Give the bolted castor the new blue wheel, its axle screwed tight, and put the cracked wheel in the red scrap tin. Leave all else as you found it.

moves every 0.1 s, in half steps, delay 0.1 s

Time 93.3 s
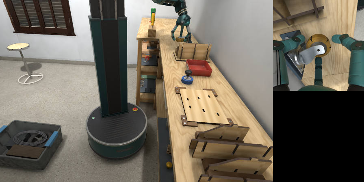C534 R585587544500600500434500575068t500457652i537521652m464521652e521511521

Rt500504500i496498500m504498500
Rt500504500i496498500m504498500
Rt500504500i496498500m504498500
Rt500504500i496498500m504498500
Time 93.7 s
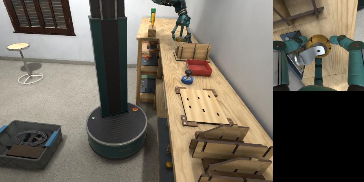C534 R584588544500600500434500575057t500463652i532518652m468518652e522511521

R498500498t500501500i500500501m500500499
R488500500t500514496i482490494m518489493
R476500502t500528488i465480480m535480480
R466500504t500538480i455474467m545474468
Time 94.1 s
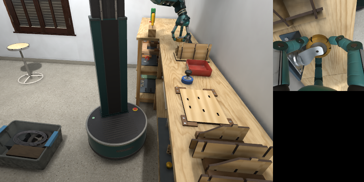C534 R583588544500600500434500575052t500466652i530517652m471517652e521512520

R460500503
R450500502m543475469
R442496504t500536481
R440488506500498500500
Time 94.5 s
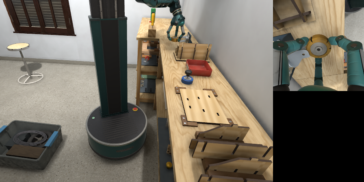C534 R574588545500600500434500575050t500467651i529517652m472516651e513519518

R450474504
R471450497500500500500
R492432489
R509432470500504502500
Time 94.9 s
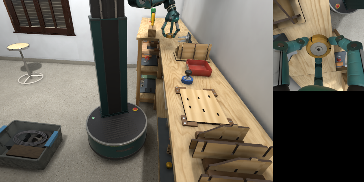C534 R565580545501600500434500575050t500467651i529517652m472516651e504524514

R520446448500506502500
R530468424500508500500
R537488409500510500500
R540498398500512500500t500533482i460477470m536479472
